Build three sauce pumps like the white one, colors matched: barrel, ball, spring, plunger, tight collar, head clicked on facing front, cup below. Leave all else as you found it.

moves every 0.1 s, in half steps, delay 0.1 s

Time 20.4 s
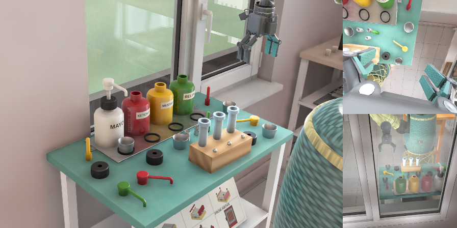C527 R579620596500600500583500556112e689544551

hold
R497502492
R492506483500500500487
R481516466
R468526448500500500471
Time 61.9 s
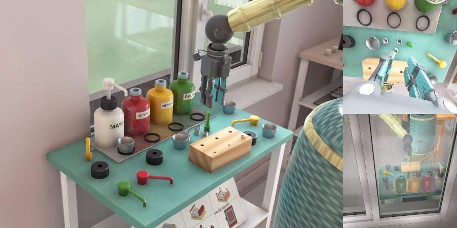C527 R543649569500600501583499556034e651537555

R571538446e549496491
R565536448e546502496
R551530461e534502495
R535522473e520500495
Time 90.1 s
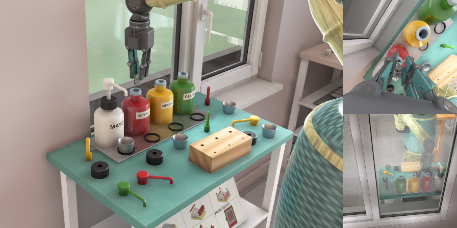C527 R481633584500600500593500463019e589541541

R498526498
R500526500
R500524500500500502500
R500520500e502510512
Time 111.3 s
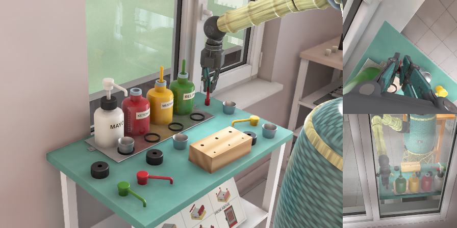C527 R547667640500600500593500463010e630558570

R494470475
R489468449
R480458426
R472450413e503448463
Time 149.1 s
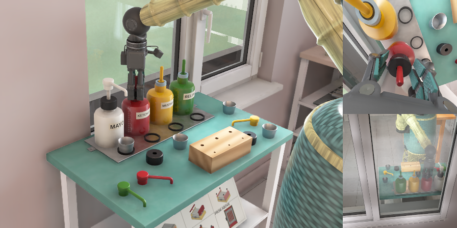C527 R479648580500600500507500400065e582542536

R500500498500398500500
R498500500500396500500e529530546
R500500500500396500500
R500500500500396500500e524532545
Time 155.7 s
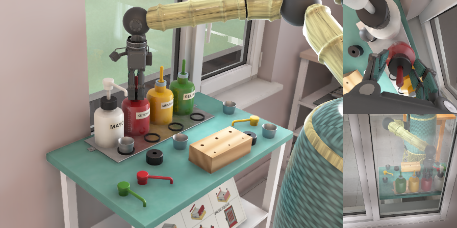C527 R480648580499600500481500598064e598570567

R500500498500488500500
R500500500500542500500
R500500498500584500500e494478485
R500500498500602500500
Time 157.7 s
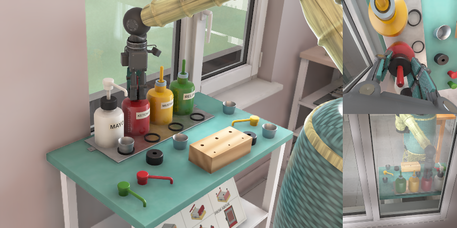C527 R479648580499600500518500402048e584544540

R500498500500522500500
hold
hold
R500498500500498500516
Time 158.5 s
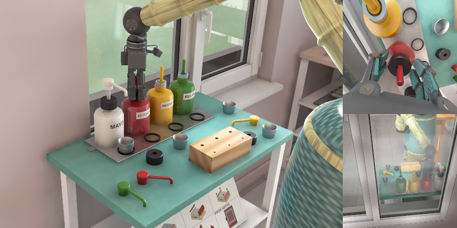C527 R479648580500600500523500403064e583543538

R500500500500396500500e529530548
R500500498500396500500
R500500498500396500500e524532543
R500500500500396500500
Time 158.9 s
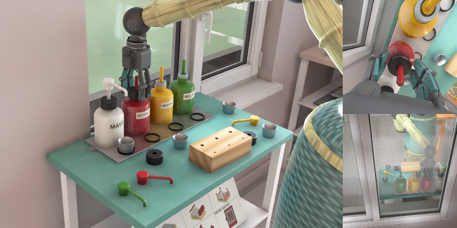C527 R479648580499600500584500446064e589549548

R498500500500396500500e522534539
R500500498502396500500
R500500500500396500500e517536534
R500498498500396500500
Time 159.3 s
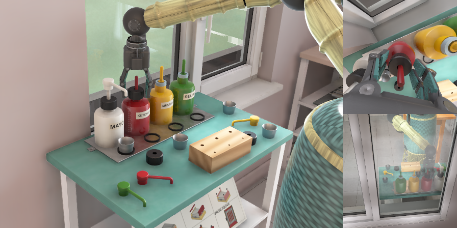C527 R480648580500600500598500521064e593556556

R500500500500396500500e514536530
R500500498502396500500
R500500500500396500500e510536527
R498498500500396500500e510538527
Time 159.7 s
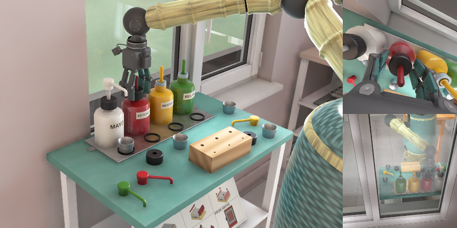C527 R480648580499600500555500583064e596563562

R500500500500396500500
R500500500502396500500e507530521
R500500498502402500478
R498500498500440500500
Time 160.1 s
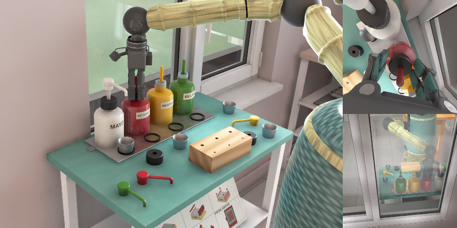C527 R480648580499600500482499598064e598570568

R500502498500488500500
R500500498500544500500e497492494
R500500498500584500500
R502500498500602500493e491472481
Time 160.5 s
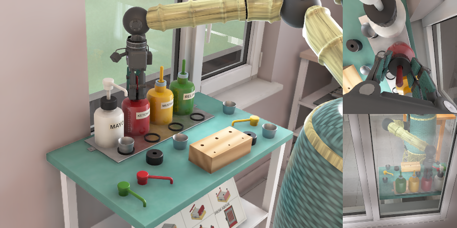C527 R479648580499600500486500599048e599571568

R502500498498606500504
R502500498498606500500e491468477
R502500498498606500500
R502500498498606500500e489470477
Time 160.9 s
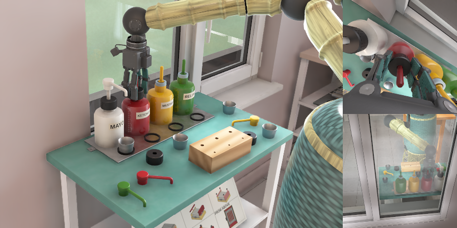C527 R479648580499600501559500581048e597565564

R501500496498606500500
R501500496498606500500e488468473
R501500496498606500500
R500500500500496500500e500500500
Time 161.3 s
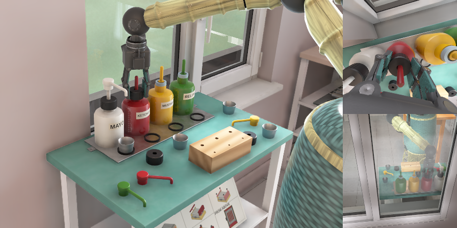C527 R480648580500600501598500518049e594558558

R500498500502454500490e506514513
R500498502500470500500
hold
hold
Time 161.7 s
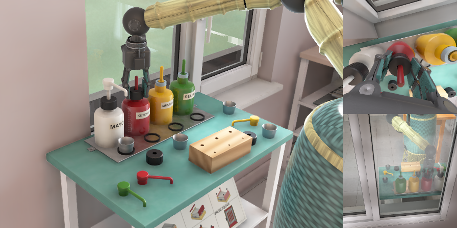C527 R480648580500600501596500528048e594558558

R500498500500502500500
R500498500500506500500
R500498500500514500500
R500498500500524500500
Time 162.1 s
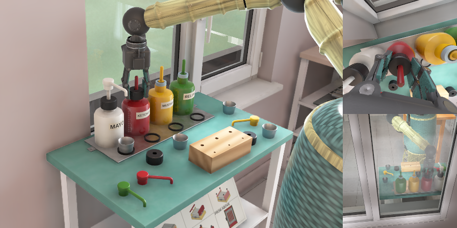C527 R480648580500600501597500525048e594558558

R500498500500532500500
R500500500500536500500
R500500500500540500500e494490489
R500500500500540500500
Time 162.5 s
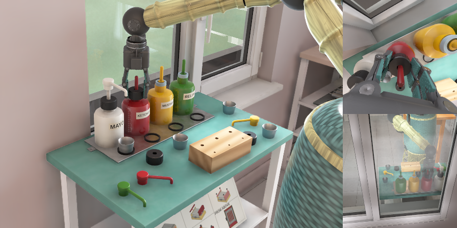C527 R480648580500600501600500504048e593555556

R500500500500528500500
hold
hold
R500500500500506498516
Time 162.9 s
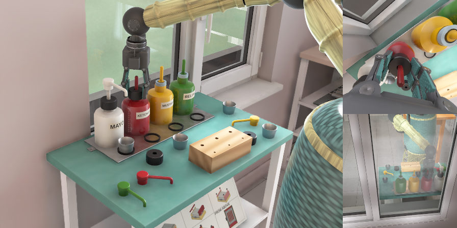C527 R480648580500600500600500491048e592554554

R500500500500498498500
R500498500500458498500e506514515
R500498500500416500500
R500500500500394500500e517534532
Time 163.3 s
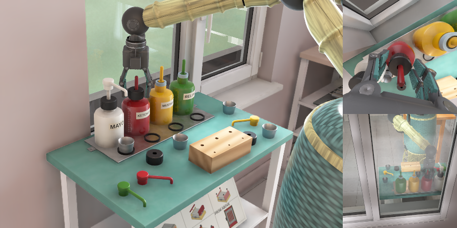C527 R480648580501600500599499512064e592556555

R500500498500390500500
R498500498500388500500e514538530
R500500500500388500500
R500500500500390498500e512536527
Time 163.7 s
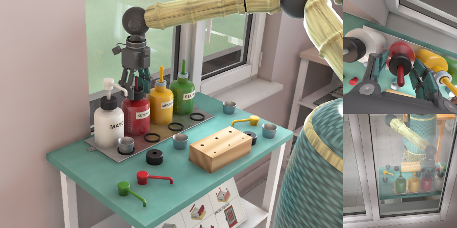C527 R479648580500600501559499581064e596563562

R500498498500398498500
R498488498500434500500
R500474500500474500500
R501452494500494500500e507486495
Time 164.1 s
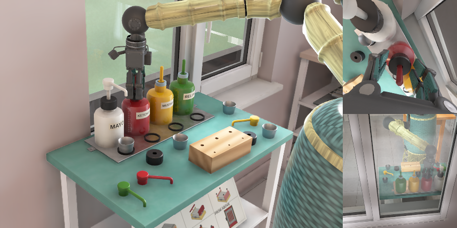C527 R480646580500600501503499600064e597568566

R504434485500494500500e511476490
R510422470500488500500e516466488
R516416455500480500503e520460485
R520434441500472500503e525464488
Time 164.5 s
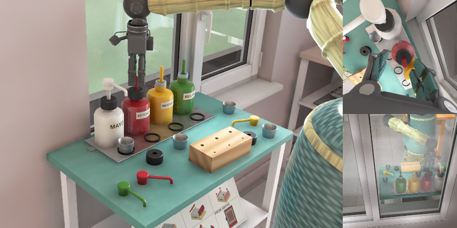C527 R481632576500600501495499600064e600563564

R523466434500468498500e525476494
R525502430500466498500e523492503
R525530430500464498500e521502509
R524554428498464500500e516512514
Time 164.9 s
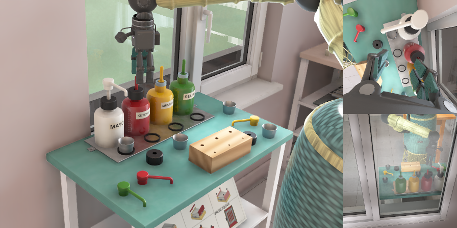C527 R486627561500600501472499596067e605558563

R525570430498466498500e510518517
R525580436498468498503e504526518
R522586440498470500500e501530518
R521590445498474500500e494532517
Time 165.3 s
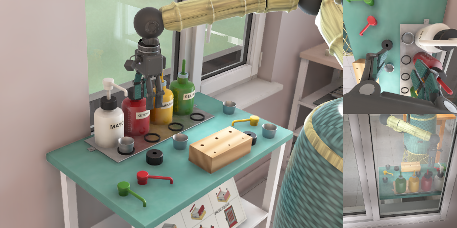C527 R491642547500600501448500586070e608561566

R519590451500476500500e490534516
R516588455500478500500e486536514
R513582462498480500500e484534512
R510560472498486500500e487526508
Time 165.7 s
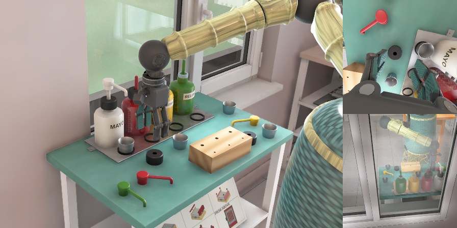C527 R495661537500600501434499575070e606568569

R508538483500492500500e493516505
R503518492
hold
R500500500
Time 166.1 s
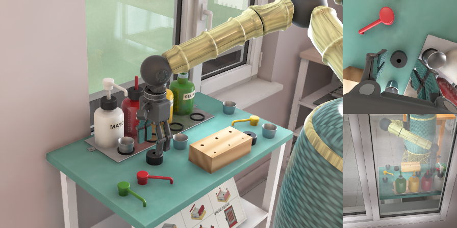C527 R496669534500600501430499572070e604572571

hold
R502500500500500500494
R504510501
R506522503498500500500
R506538503
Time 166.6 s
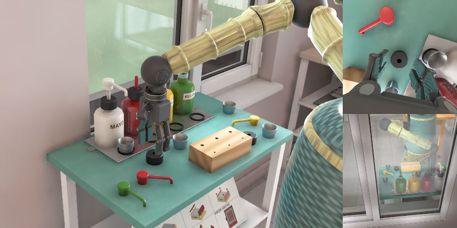C527 R497669534500600501430499572064e604572571

R502548502e491526509
R500540500e491524507
R500526500
R500510500
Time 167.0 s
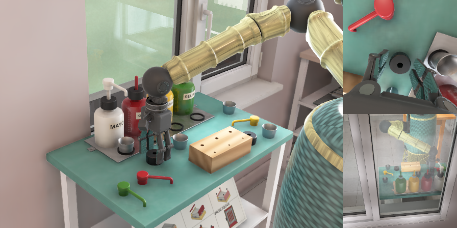C527 R497678534500600500430500572064e603577573

R500502498
hold
R500500500500500500478
hold
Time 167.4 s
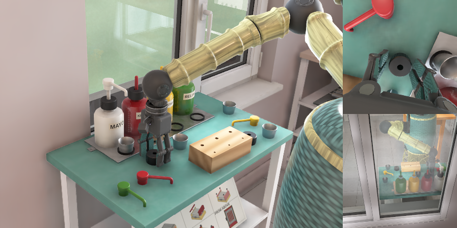C527 R497680534500600500430500572064e603577573

hold
hold
hold
R500498500500500500492
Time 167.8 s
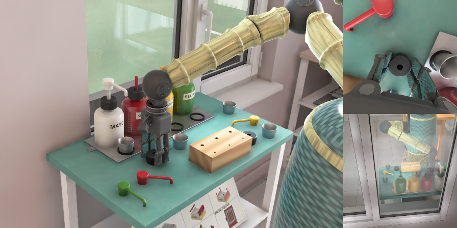C527 R498680534500600500430500572049e603577573

R500494500
R500482500
R499462508500498500500
R499442524500492500500e522484501
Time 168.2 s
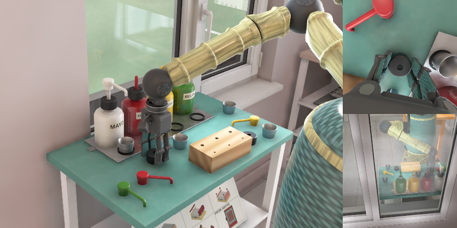C527 R498678534500600500430500572049e603576572

R500430542500488500500e531486504
R500422561500484500500e537486505
R502418570500480498500e537486505
R502418574500478498500e533488505
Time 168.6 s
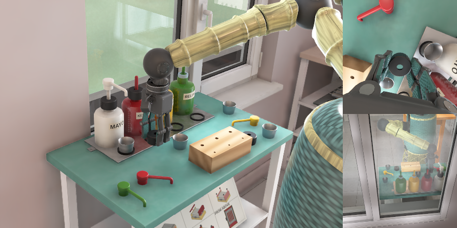C527 R497664543500600500425500566049e610573573

R501422577502478500500e529490504
R501426579502476500500e525492503
R501426581500476500500e520494501
R501428583500476500500e516496502
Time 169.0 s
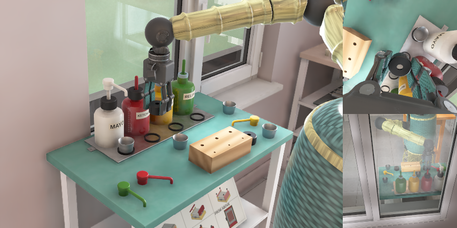C527 R498647560500600500414501552049e616571574

R500432587502474500500e510498501
R500436589502474500500e504500501
R501446591502474500500e500502502
R500456589502474500500e496506503
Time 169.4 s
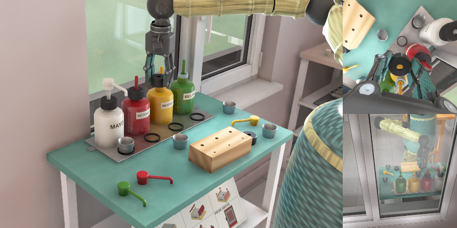C527 R498632578500600499406501535049e618571574

R501470577502478500500
R500488555502484500500
R500500532502490500500
R500502512
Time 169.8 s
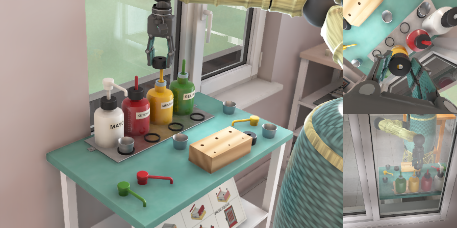C527 R499625594501600499402501519049e617572575

R500500502
hold
hold
hold
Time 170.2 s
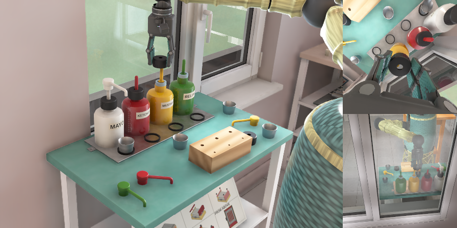C527 R499625596501600500401501517049e617572575

R501506508500500502500
R504512518
R507526521
R506536517e506524511
R503538510
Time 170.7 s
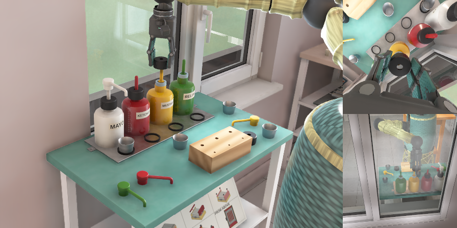C527 R500628599500600500401500517049e618574576

R501536504
R498528498
R498524498
R500526500
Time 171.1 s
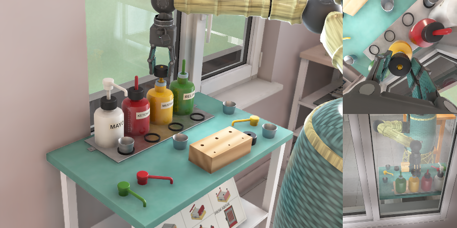C527 R500636601500600500401500517049e618578578

R500530500
R498530498
R498526498e501516506
R500522498
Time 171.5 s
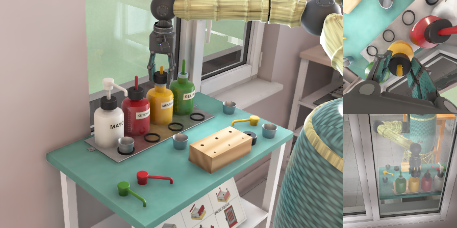C527 R500642601500600500402500517049e618580578

R500518500
R500510500
hold
hold
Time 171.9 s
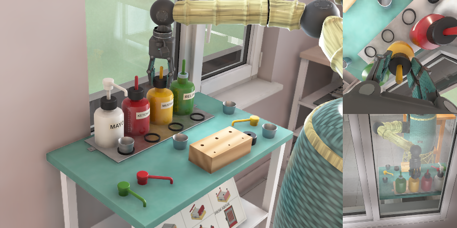C527 R500646600500600500401500517049e618582579

R500506500500542500500
R500506500500586500500e499486494
R500506500500604502500
R500506500498604502500e499480492
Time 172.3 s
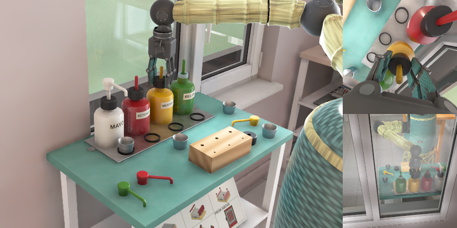C527 R500646600500600500411500546049e618580578

R500506500500604500500
R500506500500604500500e497478490
R500506500500606500500
R500506500500606500500e494478489
